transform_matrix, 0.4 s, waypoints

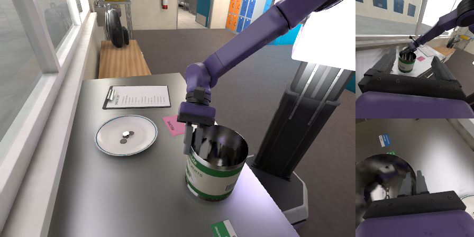R 609 -338 896, 69 24 -68, 45 -88 15, 13. L 541 46 1115, 2 -100 -7, -100 -2 5, 94. Camera 932 -225 1257, -72 -35 -60, -47 88 5
right matrix: 0.564 0.450 0.693 0.609 0.408 -0.881 0.239 -0.338 0.718 0.148 -0.680 0.896; gripper: 0.013
left matrix: 0.054 -0.998 0.018 0.541 -0.069 -0.022 -0.997 0.046 0.996 0.053 -0.070 1.115; gripper: 0.094

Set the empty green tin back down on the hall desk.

right matrix: 0.565 0.450 0.692 0.609 0.412 -0.880 0.236 -0.338 0.715 0.151 -0.682 0.897; gripper: 0.058
left matrix: 0.054 -0.998 0.018 0.541 -0.069 -0.022 -0.997 0.047 0.996 0.052 -0.070 1.115
